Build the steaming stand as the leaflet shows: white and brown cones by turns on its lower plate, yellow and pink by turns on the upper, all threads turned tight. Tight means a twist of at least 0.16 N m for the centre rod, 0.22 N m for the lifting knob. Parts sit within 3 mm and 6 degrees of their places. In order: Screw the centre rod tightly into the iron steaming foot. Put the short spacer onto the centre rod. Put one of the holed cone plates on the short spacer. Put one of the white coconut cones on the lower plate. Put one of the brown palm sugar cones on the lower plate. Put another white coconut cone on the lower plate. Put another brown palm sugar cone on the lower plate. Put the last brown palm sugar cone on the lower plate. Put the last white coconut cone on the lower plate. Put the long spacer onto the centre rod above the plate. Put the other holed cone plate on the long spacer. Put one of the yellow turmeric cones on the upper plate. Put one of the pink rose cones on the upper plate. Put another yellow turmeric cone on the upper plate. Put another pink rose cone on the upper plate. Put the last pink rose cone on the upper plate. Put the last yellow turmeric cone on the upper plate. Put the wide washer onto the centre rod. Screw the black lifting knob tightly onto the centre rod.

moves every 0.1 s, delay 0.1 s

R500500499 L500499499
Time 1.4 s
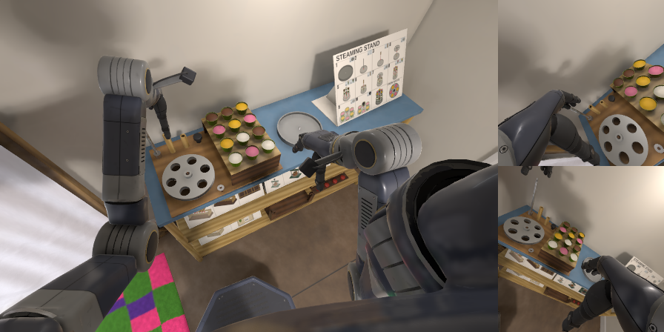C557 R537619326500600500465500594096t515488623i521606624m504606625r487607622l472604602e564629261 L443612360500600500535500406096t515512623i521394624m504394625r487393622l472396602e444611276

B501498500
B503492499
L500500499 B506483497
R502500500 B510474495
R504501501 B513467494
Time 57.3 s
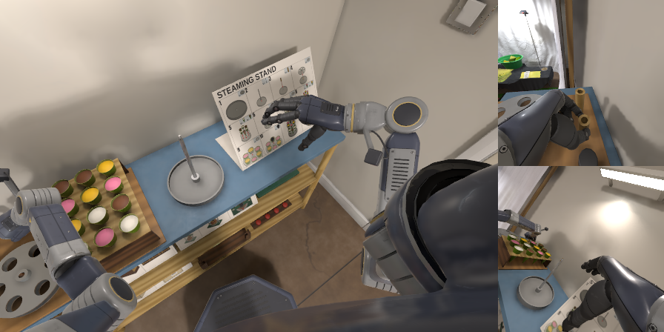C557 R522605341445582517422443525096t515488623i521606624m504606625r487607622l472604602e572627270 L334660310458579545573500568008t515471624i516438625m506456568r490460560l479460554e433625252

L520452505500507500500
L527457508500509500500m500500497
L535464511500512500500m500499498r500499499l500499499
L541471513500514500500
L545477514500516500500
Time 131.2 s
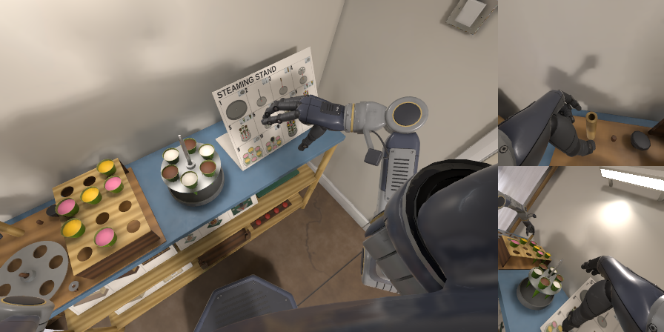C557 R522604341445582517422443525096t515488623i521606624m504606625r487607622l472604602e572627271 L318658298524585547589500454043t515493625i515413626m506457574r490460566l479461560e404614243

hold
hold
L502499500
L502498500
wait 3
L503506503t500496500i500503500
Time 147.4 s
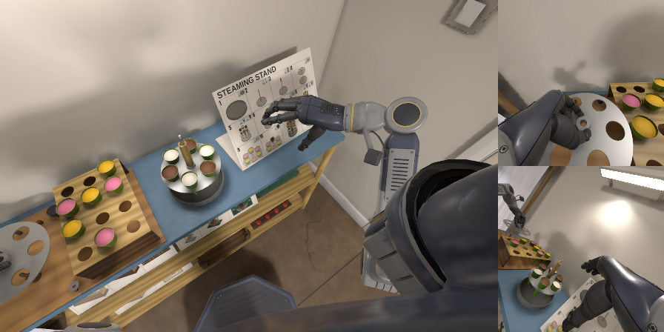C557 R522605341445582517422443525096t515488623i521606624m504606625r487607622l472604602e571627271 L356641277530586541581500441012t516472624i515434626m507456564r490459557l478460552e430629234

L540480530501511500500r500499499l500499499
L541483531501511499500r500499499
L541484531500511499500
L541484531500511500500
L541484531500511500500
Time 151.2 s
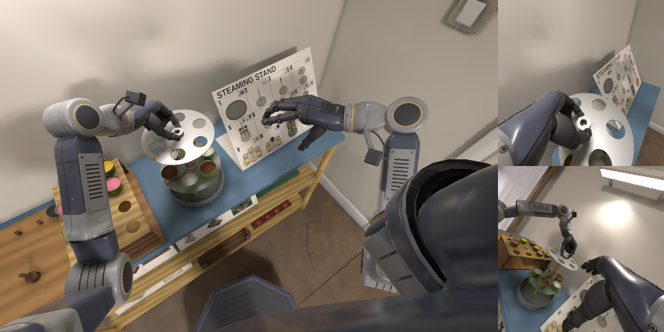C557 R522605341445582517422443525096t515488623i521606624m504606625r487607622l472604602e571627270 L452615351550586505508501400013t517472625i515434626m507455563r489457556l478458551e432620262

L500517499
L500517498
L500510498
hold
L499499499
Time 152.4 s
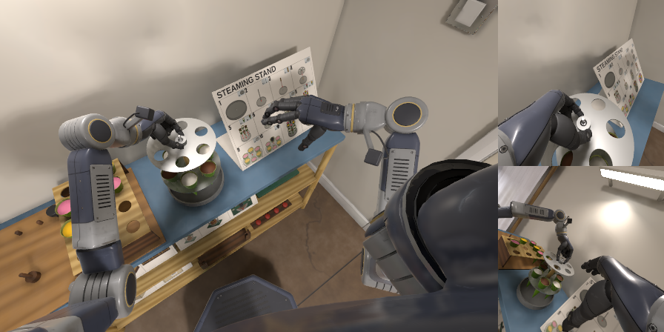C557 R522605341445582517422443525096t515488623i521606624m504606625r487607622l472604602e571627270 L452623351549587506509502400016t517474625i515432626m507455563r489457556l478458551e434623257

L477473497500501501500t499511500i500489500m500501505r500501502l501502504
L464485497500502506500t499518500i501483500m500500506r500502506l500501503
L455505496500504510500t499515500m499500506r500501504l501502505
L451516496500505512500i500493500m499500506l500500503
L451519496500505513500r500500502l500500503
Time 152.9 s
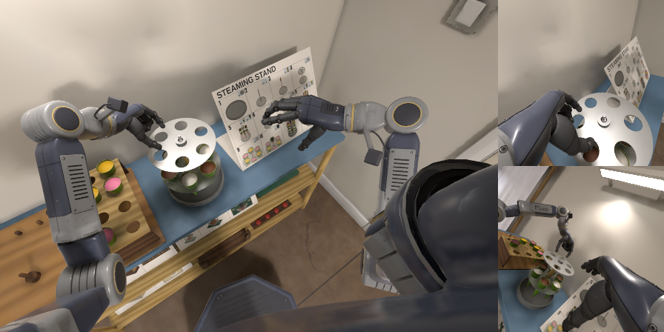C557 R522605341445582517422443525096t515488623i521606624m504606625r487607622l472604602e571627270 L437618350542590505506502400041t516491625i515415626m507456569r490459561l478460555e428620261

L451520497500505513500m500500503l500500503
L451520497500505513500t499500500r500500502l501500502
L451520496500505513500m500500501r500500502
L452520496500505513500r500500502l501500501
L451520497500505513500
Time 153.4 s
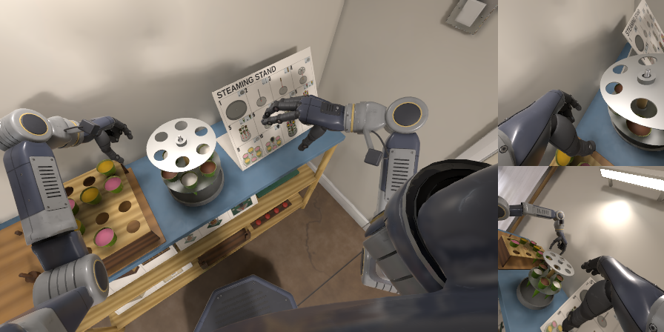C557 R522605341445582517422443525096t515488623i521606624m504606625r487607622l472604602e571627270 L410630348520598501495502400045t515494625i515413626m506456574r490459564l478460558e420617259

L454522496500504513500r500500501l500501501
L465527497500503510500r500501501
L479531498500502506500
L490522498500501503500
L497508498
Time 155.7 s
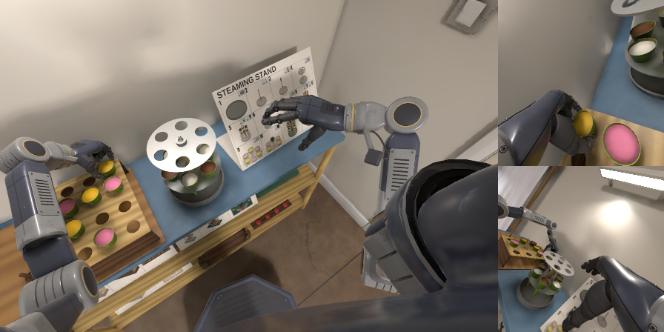C557 R522605341445582517422443525096t515488623i521606624m504606625r487607622l472604602e571627270 L387652347500600500488500401035t515488625i515419626m506456574r490460566l478461560e418618256

Lt500496500i500505500
Lt500496500i500506500
Lt500496500i500502500
Lt501497499i501505499m500500499l501500499
L500497499t501496499i501506499m500500497r500500498l501499498
L500484499t500495499i500507499r500500497l501500497
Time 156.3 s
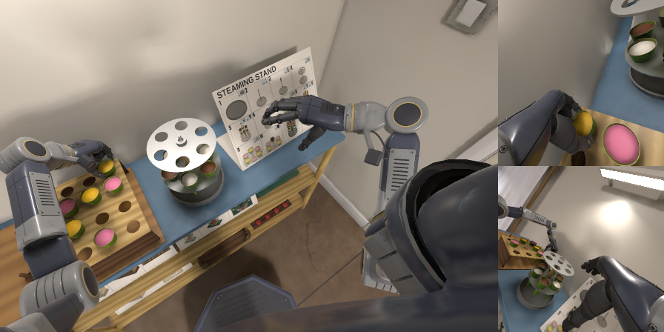C557 R522605341445582517422443525096t515488623i521606624m504606625r487607622l472604602e571627270 L388652347500600500488500401029t515484625i515424626m506456574r490460566l479461560e418618256

L500468499m500500497r500500497
L501455499t500495500m500500497r500499498l500500498
L505449500r500499498
L517451502500502500500
L530457504500503500500
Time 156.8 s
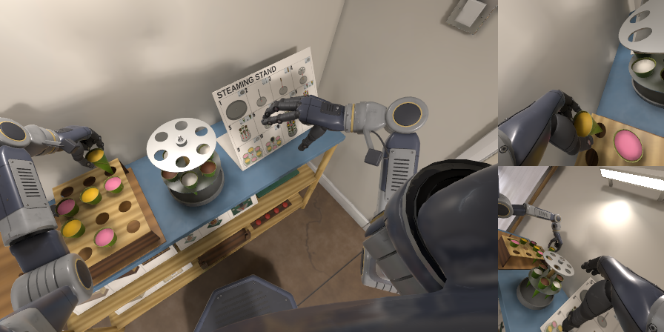C557 R522605341445582517422443525096t515488623i521606624m504606625r487607622l472604602e571627270 L388634347500600500488500401029t515485624i515426626m506456569r490459562l479461556e415614259

L538461506500504500500l500499499e499490513
L541464507500504500500
L542465507500504499500
L543466507499505499500
L542465507500505500500
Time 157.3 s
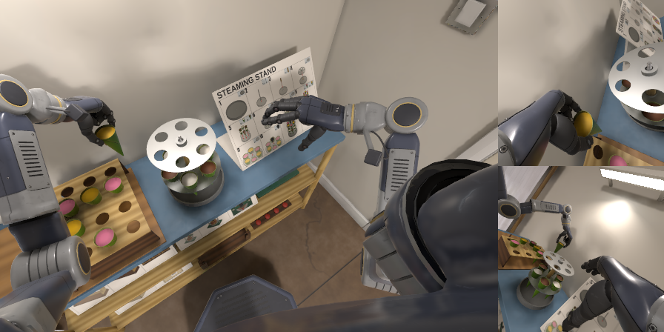C557 R522605341445582517422443525096t515488623i521606624m504606625r487607622l472604602e571627270 L408613351500600501481501402029t515485625i515426626m506456569r490459561l478460555e415609267

L542465506500504500500
L542465506500504500500
L541468506500504500500
L533482505500503499500
L524497503500503499500
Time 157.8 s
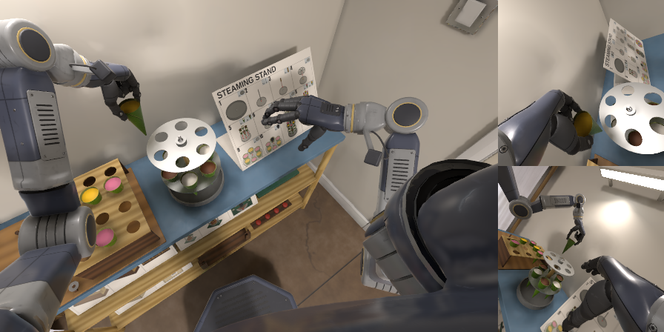C557 R522605341445582517422443525096t515488623i521606624m504606625r487607622l472604602e571627270 L431595355499600500473500404029t515485625i515426626m506456569r490459561l478460555e419600279

L513503501
hold
hold
L499499499
hold
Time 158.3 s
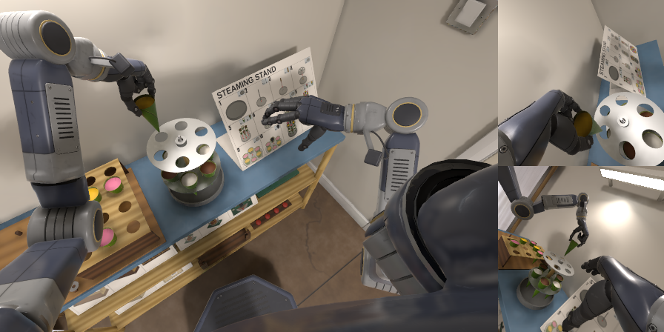C557 R522605341445582517422443525096t515488623i521606624m504606625r487607622l472604602e571627270 L438595357500600500470500404029t515485625i515426626m506456569r490459561l478460555e422600281

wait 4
L499499498
hold
hold
L500500498
hold
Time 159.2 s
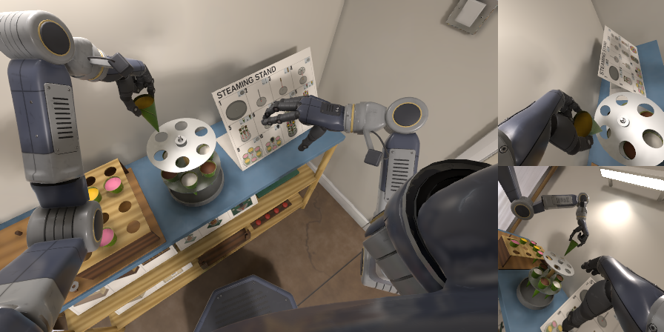C557 R522605341445582517422443525096t515488623i521606624m504606625r487607622l472604602e571627270 L438595357500600500470500404029t515485625i515426626m506456569r490459561l478460555e422600281

L500509499
L500525499499500500500
L499539499
L499545499
L499540498
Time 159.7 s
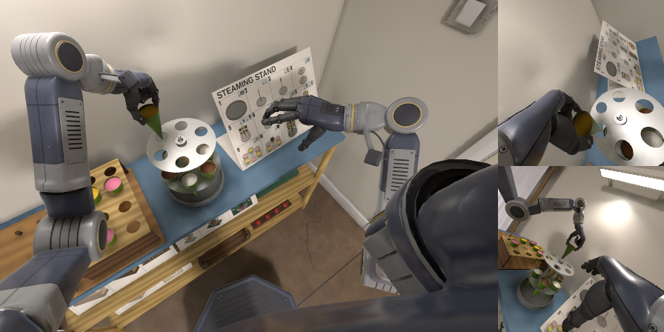C557 R522605341445582517422443525096t515488623i521606624m504606625r487607622l472604602e571627270 L438605357500600499470499404029t515485625i515426626m506456569r490459561l478460555e423605276

L500529498
L500517499
L500507499
hold
hold
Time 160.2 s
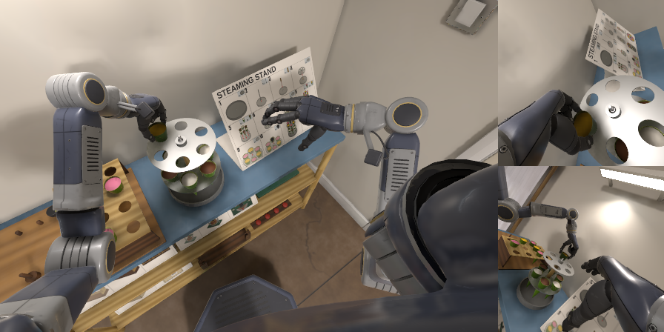C557 R522605341445582517422443525096t515488623i521606624m504606625r487607622l472604602e571627270 L437619357500600499470499404029t515485625i515426626m506456569r490459561l478460555e425612270

Lt500496500i501504500
L500500498t500499500i500501500
Lt500501500i500499500
L500499499t500502500i500498500
Lt500503500i500497500
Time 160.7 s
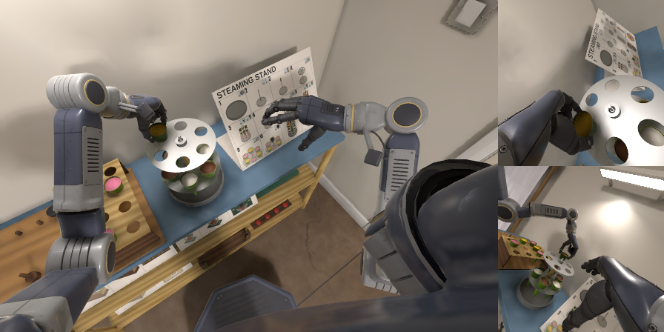C557 R522605341445582517422443525096t515488623i521606624m504606625r487607622l472604602e571627270 L438619357500600499470499404031t514486625i515424626m506456569r490459561l478460555e425612270

L500497499t500504500i500496500
L499483498t500509500i500489500m500500503r500500502l500500502
L496472496500499500500t500506500i500491500m500500504r500501503l501501503
L484485489500495500500m500500504r500501503
L472507481500491500500t501500500r500500502l501501502
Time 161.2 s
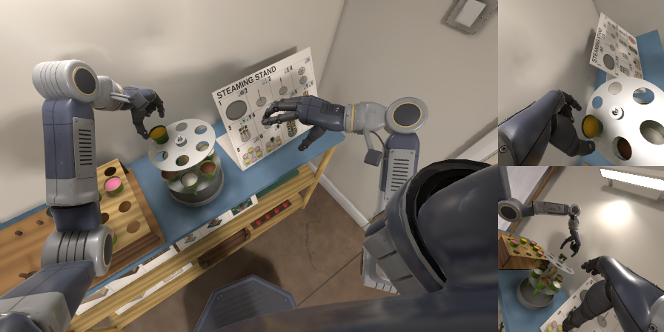C557 R522605341445582517422443525096t515488623i521606624m504606625r487607622l472604602e571627270 L436612356500600499472499404044t514494625i515413626m506456572r490460563l479461557e424609272

L465521477500489500500m500500502r500500502
L464525477500489500500l500500501
L465526478500489500500
L466526478500489500500
L466526478500490501500
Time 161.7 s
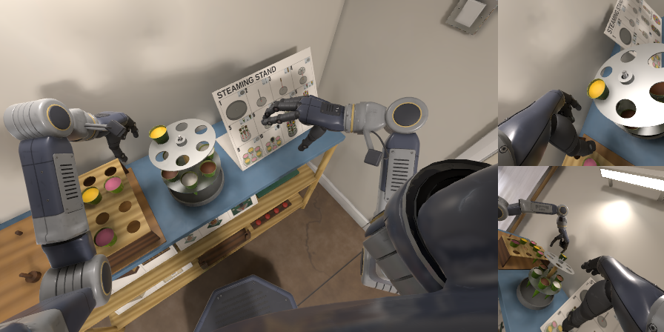C557 R522605341445582517422443525096t515488623i521606624m504606625r487607622l472604602e571627270 L418624344500600500492500400045t515494625i515413626m506456574r490460566l479461559e423618260

L466526478500490501500
L466527478500489500500
L468528479500490500500
L477530485501493500500
L488530491500496501500
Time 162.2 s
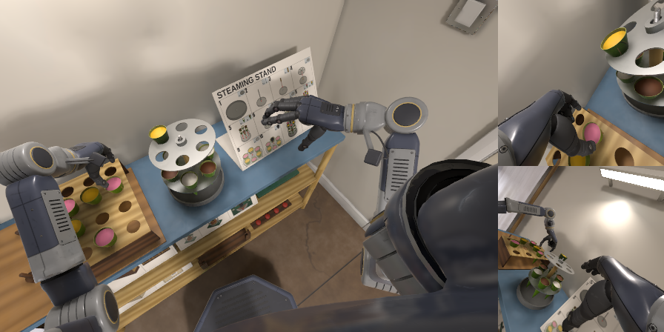C557 R522605341445582517422443525096t515488623i521606624m504606625r487607622l472604602e571627270 L400639333500600500511500401045t515494625i515413626m506456574r490460566l479461559e427625247

L495520495500498501500
L499508498
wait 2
L500499499
hold
L500500499t499498500i500502500
L500505499t499497500i500503500
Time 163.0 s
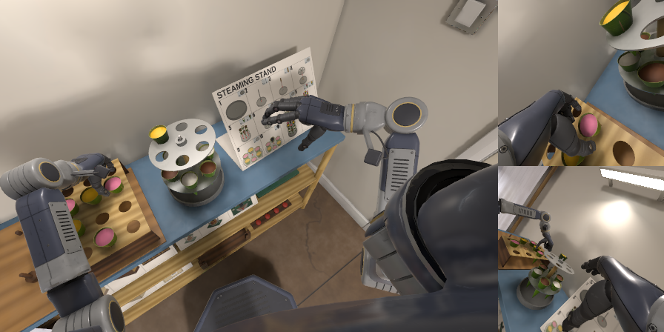C557 R522605341445582517422443525096t515488623i521606624m504606625r487607622l472604602e571627270 L398647332500600500514500401045t515494625i515413626m506456574r490460566l479461559e430627242

L500511499t500497500
L500512499t500497500i500503500
L500509499t500497500i500503500
L500506499i500503500
Lt500497500i500503500
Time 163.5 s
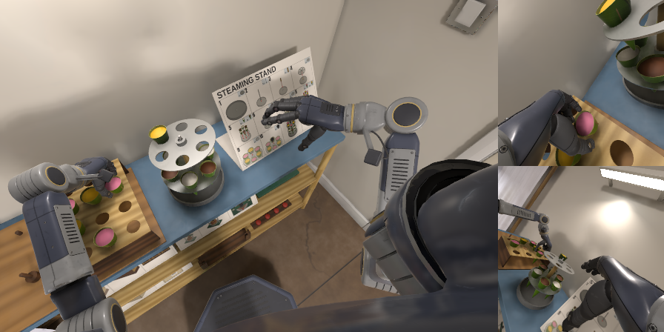C557 R522605341445582517422443525096t515488623i521606624m504606625r487607622l472604602e571627270 L398651332500600500514500401038t515490625i515417626m506456574r490460566l479461559e431628241

Lt500497500i500504500
Lt500497500i500505500
Lt500497500i500506500
Lt500496500i500506500
Li500501500
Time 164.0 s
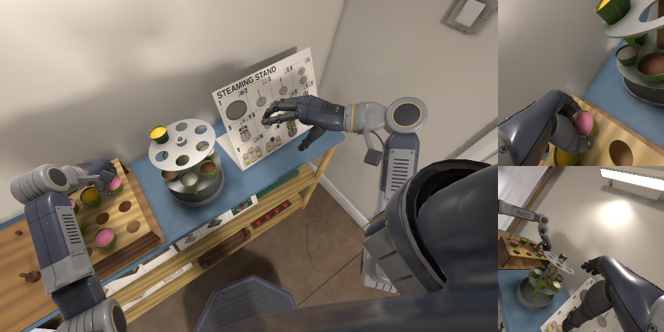C557 R522605341445582517422443525096t515488623i521606624m504606625r487607622l472604602e571627270 L398652332500600500514500401031t514486625i515423626m506456574r490460566l479461559e431628241

Lt500500499i500503499
Lt501496499i501508498m500500499r500500499l500500499
L500497499i501508499m500500497r500500497l500499498
L500486499i500506500l501500497
L501471499m500500497r500500497l501500497
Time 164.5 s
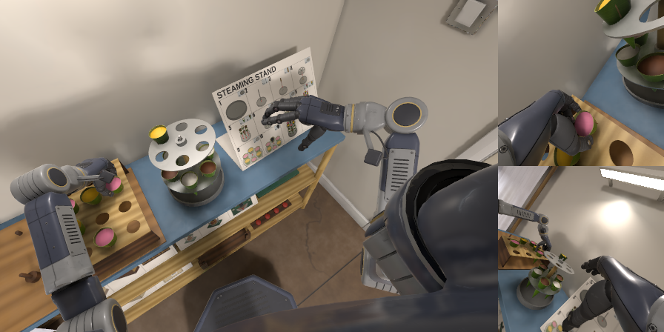C557 R522605341445582517422443525096t515488623i521606624m504606625r487607622l472604602e571627270 L398652332500600500514500401029t515485624i515425625m506456573r490460564l478461558e431628241

L501458499t500496500m500500497r500499498l500499498e484493513
L501450500l500499499
L502448500
L506449500
L512450501500502499500
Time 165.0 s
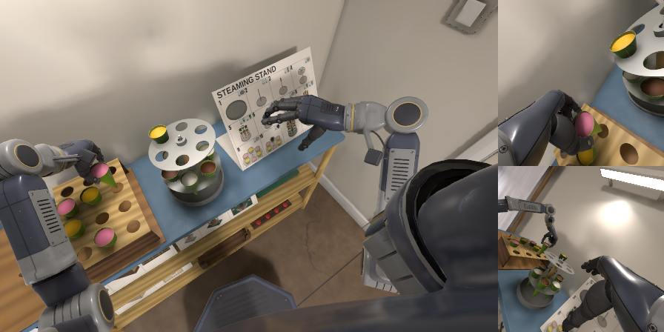C557 R522605341445582517422443525096t515488623i521606624m504606625r487607622l472604602e571627270 L398629332499600501514501401030t515486624i515426626m506456569r490459561l479460555e424624248

L518451502500503499500
L525455504499504500500
L530459505499504500500
L537465506500505500500
L542472507500506500500
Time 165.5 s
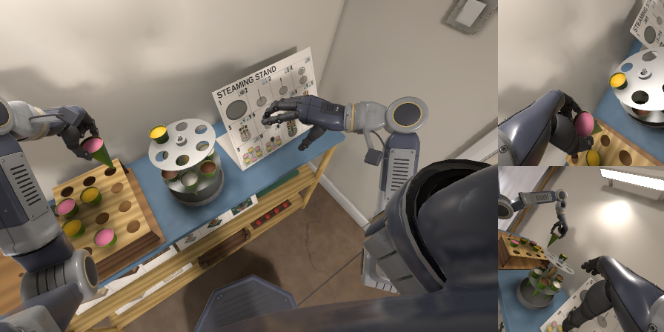C557 R522605341445582517422443525096t515488623i521606624m504606625r487607622l472604602e571627270 L409604334500600500508500400030t515486624i515426626m506456569r490459561l479460555e417614262

L546479508500507500500
L548484508500507500500
L549488508500507499500
L550491509500507499500
L550493508500507500500
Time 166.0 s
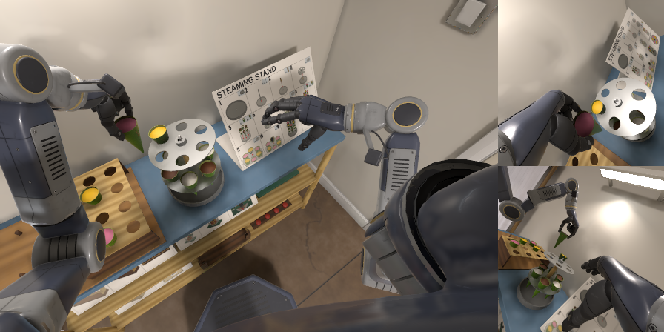C557 R522605341445582517422443525096t515488623i521606624m504606625r487607622l472604602e571627270 L434593339500600500496500400030t515486624i515426626m506456569r490459561l479460555e422607274

L550492508501507500500t499495499i501504499m500500499r500500499
L550492508501507500500
L547495508500507500500
L536504506500506499500
L523513503500504499500
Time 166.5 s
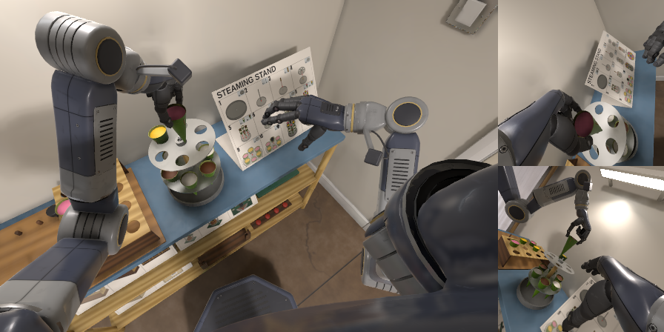C557 R522605341445582517422443525096t515488623i521606624m504606625r487607622l472604602e571627270 L461590344499600500483500402029t514485624i515425625m506456568r490459561l479460555e432602283

L511512500
L503505499
hold
hold
hold
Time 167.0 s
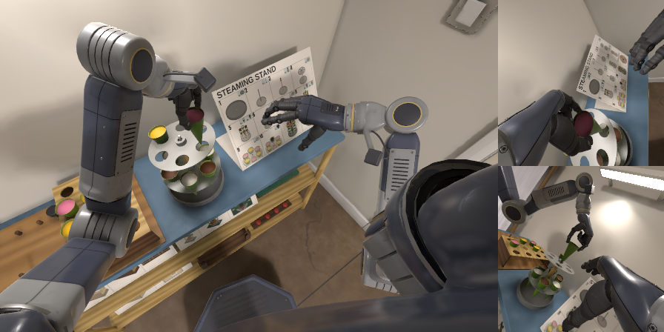C557 R522605341445582517422443525096t515488623i521606624m504606625r487607622l472604602e571627270 L468594346500600500479500402029t514485624i515425625m506456568r490459561l479460555e435604282

L500514500
L501529501500500501500
L501537500e497519481
L501538499
L500533499500500500500t501495500
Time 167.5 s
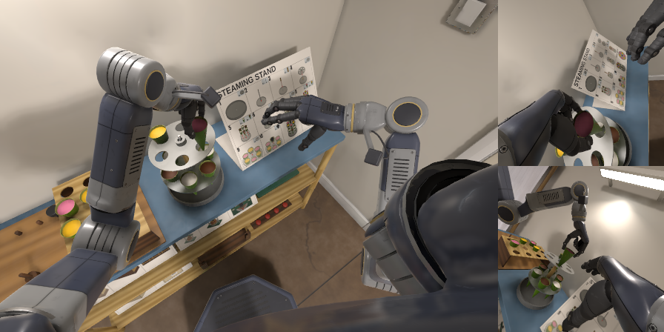C557 R522605341445582517422443525096t515488623i521606624m504606625r487607622l472604602e571627270 L469605346499600499479499402029t514485624i515425625m506456568r490459561l479460555e435610276

L500526499
L499518499
L499512498
hold
L500501499
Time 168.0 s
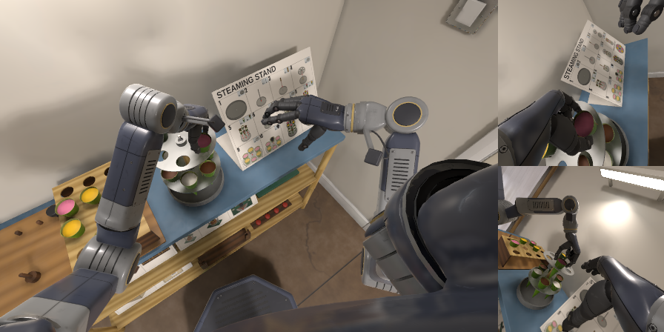C557 R522605341445582517422443525096t515488623i521606624m504606625r487607622l472604602e571627270 L469618346499600499479499402029t514485624i515425625m506456568r490459561l479460555e435616269

hold
hold
Lt501497500i500504500
L499500498t500499500i500501500
Lt500501500i500499500
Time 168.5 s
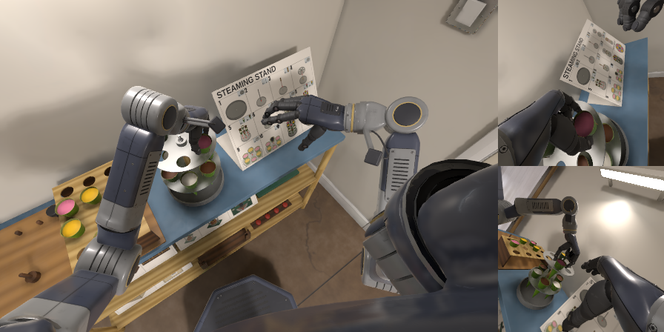C557 R522605341445582517422443525096t515488623i521606624m504606625r487607622l472604602e571627270 L469619346499600499479499402030t515485624i515425626m506456568r490459561l479460555e435616269

Lt500502500i500498500
Lt500503500i500497500
L499497499t500504500i500496500
L498481498t500507500i500490500m500500503r500500502l500500502
L492467497500499500500t500505500m500500504r500501503l500501503
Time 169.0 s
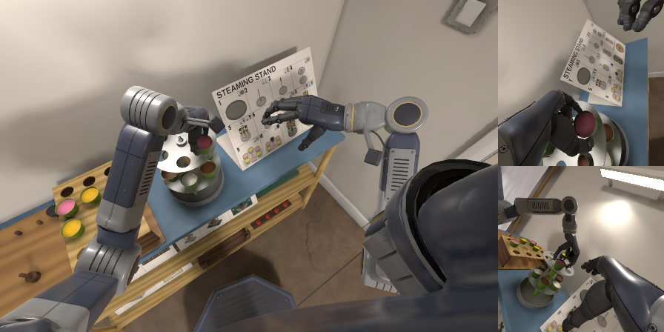C557 R522605341445582517422443525096t515488623i521606624m504606625r487607622l472604602e571627270 L469618346499600499479499402036t514489624i515420626m506456568r490459561l479460555e435616269

L475475492500498500500m500500505r500501503
L456492487500496500500r500500502l500501502
L447503484500495499500m500500502r500500502
L446506483500496499500r500500502
L447506484500496500500l501500501
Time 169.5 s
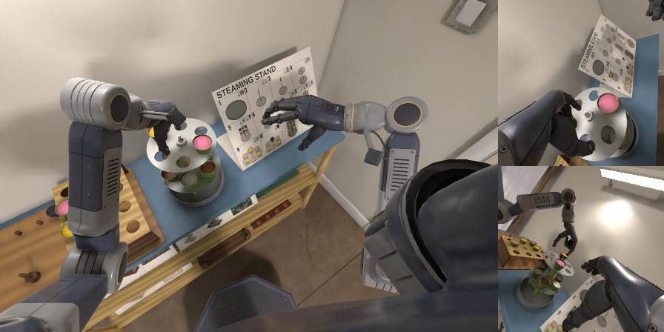C557 R522605341445582517422443525096t515488623i521606624m504606625r487607622l472604602e571627270 L450611341500600500485500401044t515494624i515413626m506456574r490460565l478461559e430616268

L448506485500495501500
L448506485500495500500
L447507484500495500500
L447506484500495500500
L447507484500496500500
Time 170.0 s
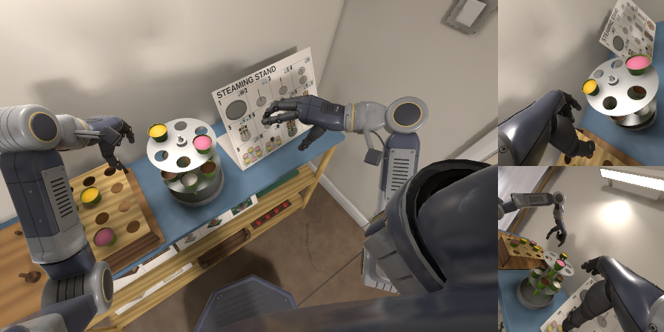C557 R522605341445582517422443525096t515488623i521606624m504606625r487607622l472604602e571627270 L421614333500600500494500400044t515494624i515413626m506456574r490460566l479461560e424620257

L448508485500496500500
L449512485500495500500
L452519486500495500500
L457528487500496500500
L467538489500497501500
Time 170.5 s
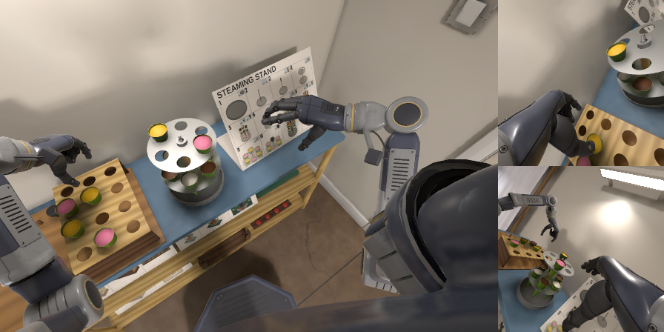C557 R522605341445582517422443525096t515488623i521606624m504606625r487607622l472604602e571627270 L394622325501600500502500400044t515494624i515413626m506456574r490460566l479461560e420621250

L476545492501498501500
L487546496
L494541498
L499525499
L500509499
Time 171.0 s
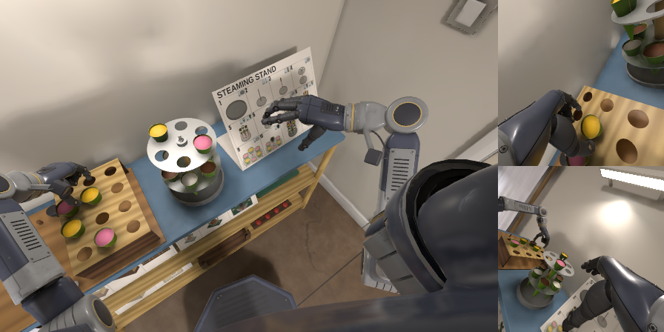C557 R522605341445582517422443525096t515488623i521606624m504606625r487607622l472604602e571627270 L384645323500600500505500400044t515494624i515413626m506456574r490460566l479461560e425626242

L501501499
hold
hold
hold
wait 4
L501505499t500495500i500504500
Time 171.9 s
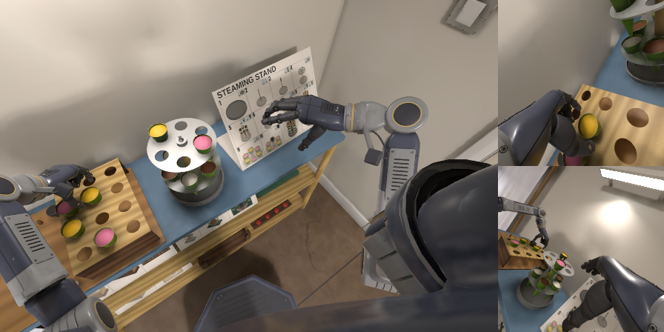C557 R522605341445582517422443525096t515488623i521606624m504606625r487607622l472604602e571627270 L384646323500600501505501400044t515494624i515413626m506456574r490460566l479461560e426626241

L501511499
L501513499499499500500t500495500i500504500
L500511499t500496500i500504500
L500507499500500500500i500505500
Lt500497500i500505500
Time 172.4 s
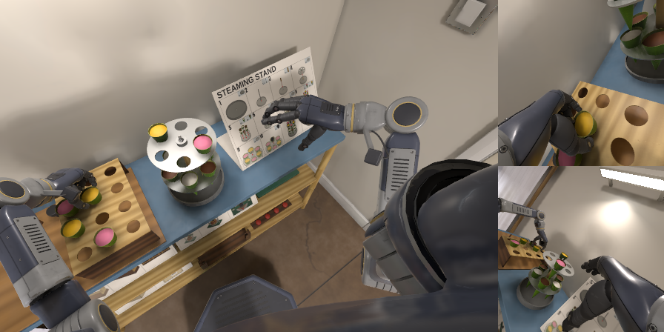C557 R522605341445582517422443525096t515488623i521606624m504606625r487607622l472604602e571627270 L384652323500600500505500400034t514487624i515419626m506456574r490460566l479461560e427627240

Lt501497500i500505500
Lt501496500i500506500
Lt500496500i500501500
Lt500499500i500503499
Lt500497500i500506499m500500498r500500498l500500498
L500497499m500500497r500500497
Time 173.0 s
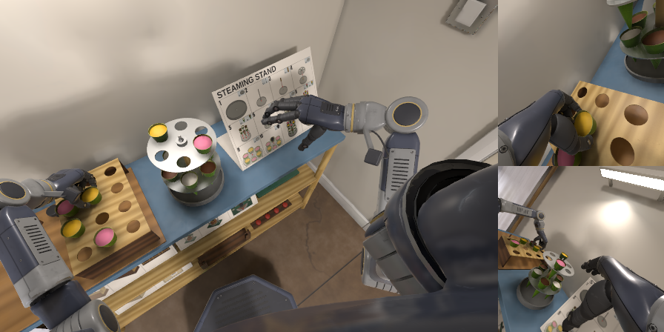C557 R522605341445582517422443525096t515488623i521606624m504606625r487607622l472604602e571627270 L384652323500600500505500400029t515485624i515424625m506456574r490460566l479461560e428627240

L500485499t501496500m500500497r500500497l500500497
L500471499i501504500m500500497r500500497e488495505
L501458499r500499498l500499498
L501450500t500495499m500500498
L503447501500501500500
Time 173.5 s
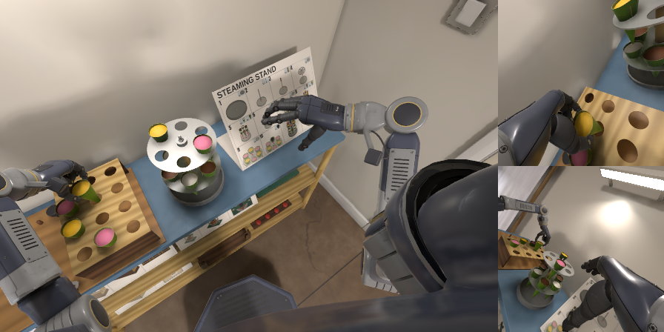C557 R522605341445582517422443525096t515488623i521606624m504606625r487607622l472604602e571627270 L384638323500600500505500400029t515485625i515425626m506456569r490460562l479460556e424625242

L506448502500502499500
L511449504500503499500
L517451507500504500500
L524455510500505500500
L529459513500507500500
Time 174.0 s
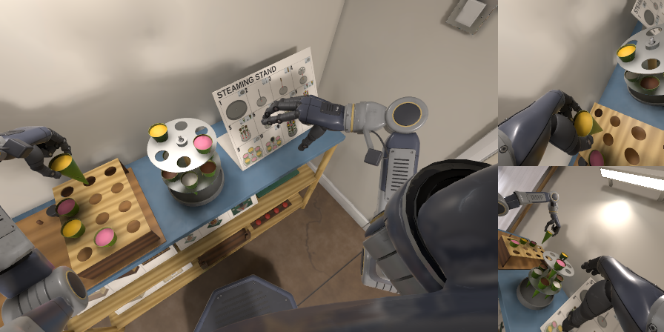C557 R522605341445582517422443525096t515488623i521606624m504606625r487607622l472604602e572627270 L390611326500600500500500400029t515484624i515424626m506456568r490459561l479460555e413617253

L534465516500509500500
L539471518500510500500
L542478519500510499500
L544482520500510499500
L545487520500511500500
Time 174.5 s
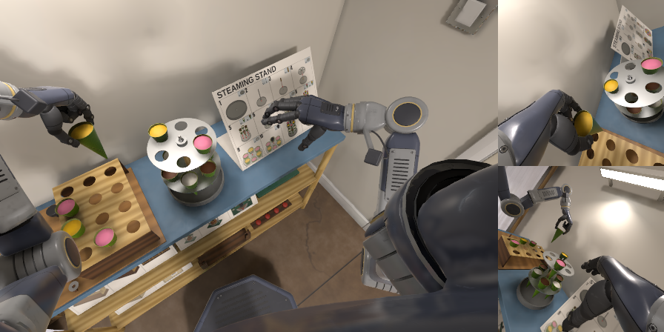C557 R522605341445582517422443525096t515488623i521606624m504606625r487607622l472604602e571627270 L411595335500600500483500401029t515484624i515424626m506456568r490459561l479460555e411607267

L546490521500512500500
L547491521500511500500
L546491521501511500500
L546491521501511500500
L546491521500511499500
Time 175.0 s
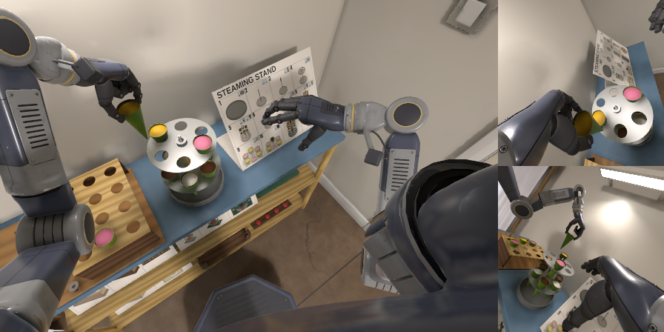C557 R522605341445582517422443525096t515488623i521606624m504606625r487607622l472604602e571627270 L436590348500600500462500407029t515484624i515424626m506456568r490459561l479460555e418600278

L546490521500512499500
L545492520501512500500
L543497519501511500500
L539505517501509499500
L526516511501506499500
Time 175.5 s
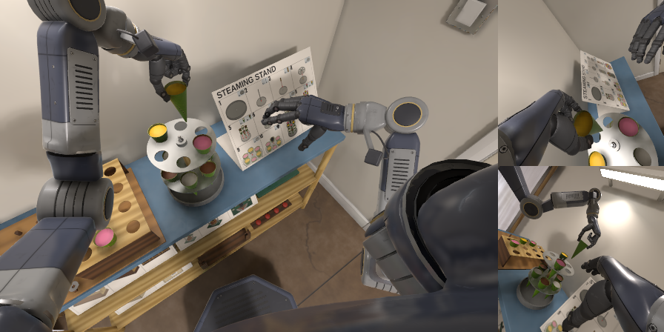C557 R522605341445582517422443525096t515488623i521606624m504606625r487607622l472604602e571627270 L460587360500600499443499418029t515484624i515424626m506456568r490459561l479460555e428591289

L512523505501503500500
L502518501
L500507499
hold
L500499498
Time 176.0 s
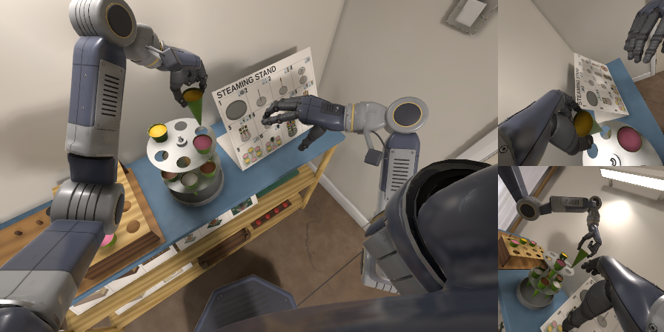C557 R522605341445582517422443525096t515488623i521606624m504606625r487607622l472604602e571627270 L466594362500600500440500420029t515484624i515424626m506456568r490459561l479460555e432594288

hold
hold
hold
hold
L498499498
hold
